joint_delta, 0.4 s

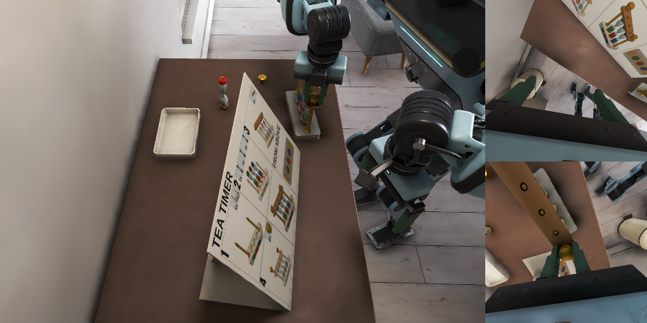R joints 132 13 -81 98 -81 100 -151, 459 0 149, -1 -1 -100, -84 54 0, 25. L joints 156 59 -102 102 109 -101 43, 494 337 208, 0 0 -100, 0 -100 0, 110. Torso joints 279. Base. Camera 847 589 809, -19 -56 -80, -94 33 -1

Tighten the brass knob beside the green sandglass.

R515501492497513493666491 L502500501500501498500500 T498 B500500500
